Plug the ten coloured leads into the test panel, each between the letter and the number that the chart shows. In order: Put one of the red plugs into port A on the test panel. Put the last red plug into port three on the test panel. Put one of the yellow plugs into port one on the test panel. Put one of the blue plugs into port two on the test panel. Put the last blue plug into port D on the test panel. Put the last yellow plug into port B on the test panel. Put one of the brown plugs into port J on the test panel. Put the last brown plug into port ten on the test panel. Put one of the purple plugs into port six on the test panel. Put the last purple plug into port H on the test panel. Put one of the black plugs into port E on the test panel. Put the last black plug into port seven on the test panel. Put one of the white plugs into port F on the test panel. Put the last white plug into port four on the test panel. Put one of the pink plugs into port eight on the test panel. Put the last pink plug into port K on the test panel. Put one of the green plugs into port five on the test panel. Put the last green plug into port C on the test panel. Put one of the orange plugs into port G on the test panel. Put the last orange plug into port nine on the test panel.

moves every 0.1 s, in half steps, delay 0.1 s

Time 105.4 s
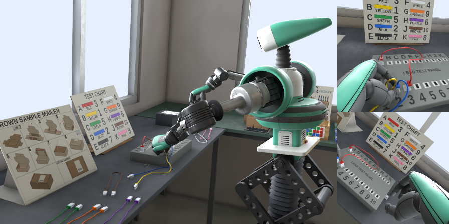C512 R543607771495599486401497515008t516530624i515564625m507544574r490540566l478540560e651572799 L506644711521573565596498472000t515464624i516443625m507455562r490457556l478458551e531576595

L502518502
hold
hold
L502508502t503476490i504523489
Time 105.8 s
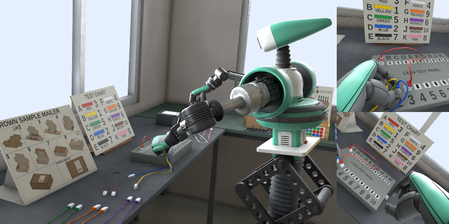C512 R543607771495599486401497515008t516530624i515564625m507544574r490540566l478540560e651573799 L506644711521573565596498472000t515464624i517443625m507455563r490457556l478458551e531576595

L502500500t501493498i501507498
L502500502t500501500i500499500
L502500502t500501500i500499500
Lt500502500i500499500
